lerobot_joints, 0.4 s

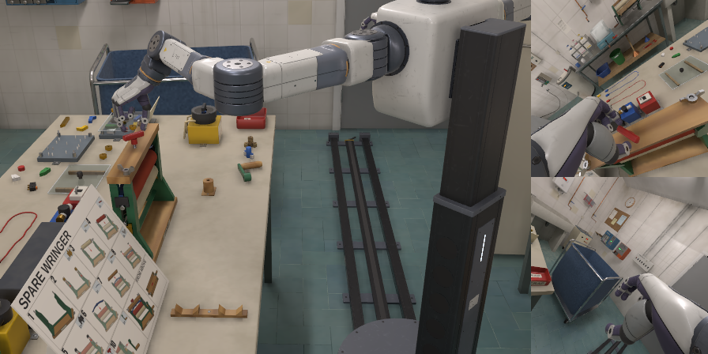R joints 80 89 -90 116 -155 34 -111, 573 -440 334, 49 -4 -87, 86 -8 50, 52, tips 15 13 124, 24 80 125, 7 80 125, -10 40 66, -22 39 59. L joints 85 87 -85 99 56 -75 68, 503 584 312, 0 -1 -100, -63 -78 0, 20, tips 15 -22 124, 16 -71 126, 6 -43 75, -10 -40 66, -22 -39 60. Torso joints 783. Base. Camera -774 1296 882, 66 -60 -45, -68 -74 -2
{"right_j1.pos": 80.3, "right_j2.pos": 89.1, "right_j3.pos": -89.7, "right_j4.pos": 115.7, "right_j5.pos": -154.7, "right_j6.pos": 34.0, "right_j7.pos": -110.6, "right_grip.pos": 54, "right_thumb_x.pos": 15.3, "right_thumb_y.pos": 13.4, "right_thumb_z.pos": 124.3, "right_index_x.pos": 23.8, "right_index_y.pos": 79.8, "right_index_z.pos": 125.1, "right_middle_x.pos": 6.6, "right_middle_y.pos": 80.3, "right_middle_z.pos": 125.2, "right_ring_x.pos": -9.7, "right_ring_y.pos": 40.2, "right_ring_z.pos": 66.1, "right_little_x.pos": -21.8, "right_little_y.pos": 38.9, "right_little_z.pos": 59.2, "left_j1.pos": 85.4, "left_j2.pos": 86.9, "left_j3.pos": -84.5, "left_j4.pos": 99.5, "left_j5.pos": 56.4, "left_j6.pos": -75.0, "left_j7.pos": 68.1, "left_grip.pos": 21, "left_thumb_x.pos": 15.1, "left_thumb_y.pos": -22.1, "left_thumb_z.pos": 124.2, "left_index_x.pos": 15.6, "left_index_y.pos": -70.8, "left_index_z.pos": 125.6, "left_middle_x.pos": 5.8, "left_middle_y.pos": -43.1, "left_middle_z.pos": 74.7, "left_ring_x.pos": -9.9, "left_ring_y.pos": -40.1, "left_ring_z.pos": 66.1, "left_little_x.pos": -21.6, "left_little_y.pos": -39.0, "left_little_z.pos": 59.7, "t1.pos": 783.2, "forward.pos": 0.0, "left.pos": 0.0, "turn_left.pos": 0.0}

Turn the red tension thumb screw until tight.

{"right_j1.pos": 78.9, "right_j2.pos": 89.1, "right_j3.pos": -88.2, "right_j4.pos": 115.8, "right_j5.pos": -154.3, "right_j6.pos": 34.1, "right_j7.pos": -110.9, "right_grip.pos": 54, "right_thumb_x.pos": 15.4, "right_thumb_y.pos": 13.5, "right_thumb_z.pos": 124.3, "right_index_x.pos": 23.8, "right_index_y.pos": 80.7, "right_index_z.pos": 125.0, "right_middle_x.pos": 6.5, "right_middle_y.pos": 80.8, "right_middle_z.pos": 125.1, "right_ring_x.pos": -9.7, "right_ring_y.pos": 40.3, "right_ring_z.pos": 65.6, "right_little_x.pos": -21.6, "right_little_y.pos": 38.8, "right_little_z.pos": 59.3, "left_j1.pos": 90.4, "left_j2.pos": 71.5, "left_j3.pos": -89.7, "left_j4.pos": 86.0, "left_j5.pos": 56.2, "left_j6.pos": -106.4, "left_j7.pos": 112.0, "left_grip.pos": 21, "left_thumb_x.pos": 15.3, "left_thumb_y.pos": -21.9, "left_thumb_z.pos": 124.3, "left_index_x.pos": 15.6, "left_index_y.pos": -70.3, "left_index_z.pos": 125.6, "left_middle_x.pos": 5.8, "left_middle_y.pos": -43.1, "left_middle_z.pos": 74.8, "left_ring_x.pos": -9.9, "left_ring_y.pos": -40.1, "left_ring_z.pos": 66.1, "left_little_x.pos": -20.5, "left_little_y.pos": -39.0, "left_little_z.pos": 59.8, "t1.pos": 782.4, "forward.pos": 0.0, "left.pos": -0.1, "turn_left.pos": 0.0}
